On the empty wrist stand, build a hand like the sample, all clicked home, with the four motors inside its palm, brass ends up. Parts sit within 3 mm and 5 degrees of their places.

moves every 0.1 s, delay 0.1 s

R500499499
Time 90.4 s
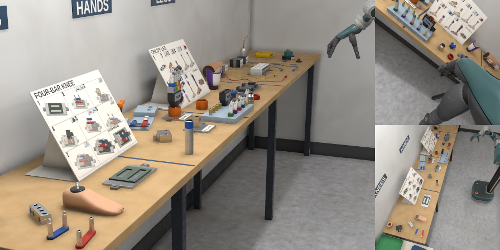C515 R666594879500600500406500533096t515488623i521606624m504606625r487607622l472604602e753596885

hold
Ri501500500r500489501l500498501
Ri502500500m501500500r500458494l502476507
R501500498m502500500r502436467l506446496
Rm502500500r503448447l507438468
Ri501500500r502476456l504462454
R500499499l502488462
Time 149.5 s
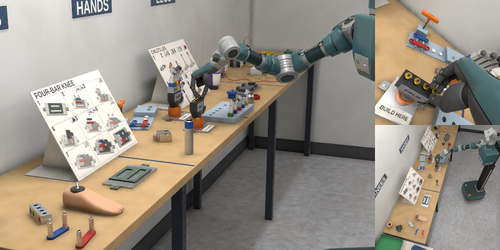C515 R511624821496600501407496536006t515536625i524558626m506556625r490543556l478541551e601605856

Ri500502500m500502500
R501495499t500501499i500501500m500500499
R501487499t500500499i500502500m500500499
R509480497t500494500i500507500m500506500r500499501l500499501
R523480491t500487499i499513499m500515500r500499502l501498503
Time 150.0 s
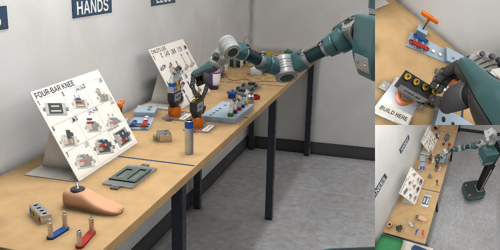C515 R511621821496600501407496536009t515534624i524560626m506557624r490543556l478541551e601603856

R534481487t500483500i500517499m501522500r500498506l501498505
R538481485t500483500i499518499m501521500r500499504
R536482486t500483500i500516500m500517500
R532485488t500483500i500515500m500514500r500498503l500500502e502498504
R523489491t500482500i500516501m500515501r500498503
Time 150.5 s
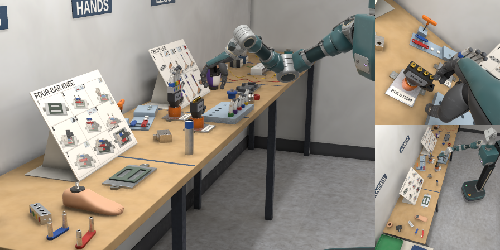C515 R526612815495600501407495536054t515514624i523582625m506583625r490541561l479539556e603604858

R511494495t500482500i500515501m500517501r500499503l500500502
Rt500486499i500513499m500514501r500500502l500500502
Rm500508500
Rr500501501l501500502
Rr500501501
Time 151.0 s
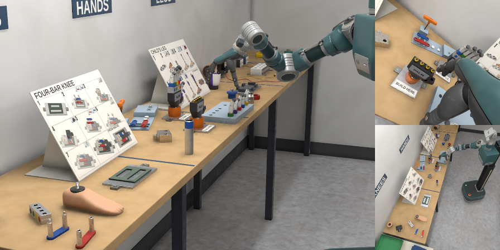C515 R532610813496600501407496536096t515489624i524605625m506605626r490539565l478539559e603604859

Rr500501501 B502502500
B505506501
B509511502
B513516503
B518521504
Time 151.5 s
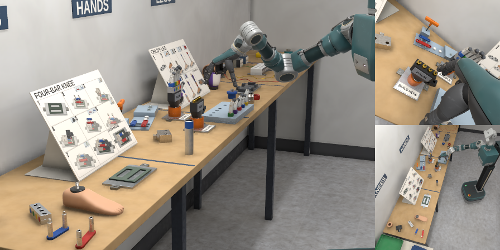C515 R530610809496600500407496536096t515489623i524605624m506605626r490540566l479539560e601604856

B522525504
B525529505
B527533505
B530536506
B534540507
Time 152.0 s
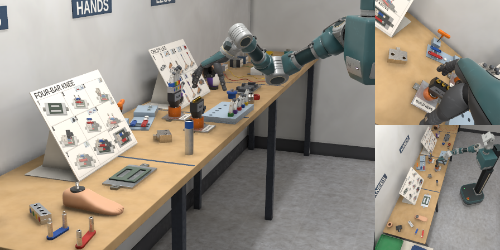C515 R516610788496600500406496534096t515489623i524605624m506605626r490540566l479539560e586604835

B537543507
B539547508
B541549508
R502499499 B543551509
B545553509
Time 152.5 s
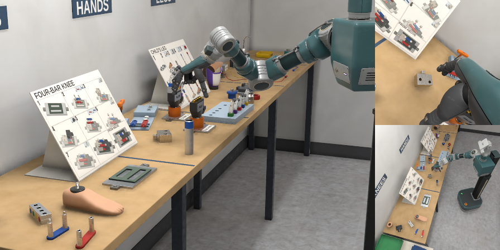C515 R497610756496600500405496531096t515489623i524605624m506605626r490540566l479539560e565604806

B546555509
B547556509
B548557509
B548557509
B548557509
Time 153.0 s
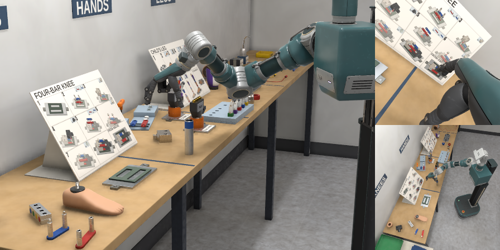C515 R477610722496600500404496529096t515489623i524605624m506605626r490540566l479539560e546604777

B547557510
B547556510
B546555509
B545553508
B543551508
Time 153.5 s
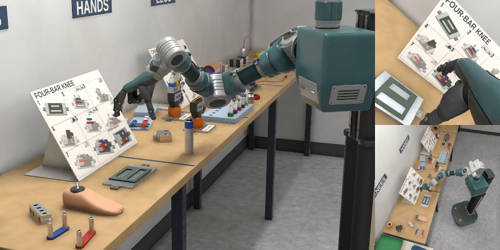C515 R456610682496600500403496525096t515489623i524605624m506605626r490540566l479539560e523604740

B541549508
B539546508
B536543507
B533540507
B530536506
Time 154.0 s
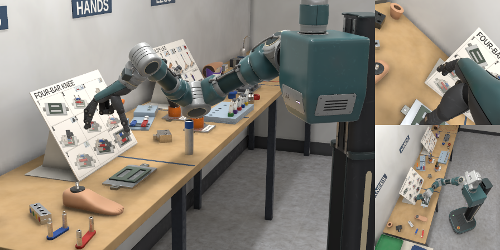C515 R439610647496600500403496522096t515489623i524605624m506605626r490540566l479539560e502604703

B527532505
B524528504
B521524504
B517520504
B513515503
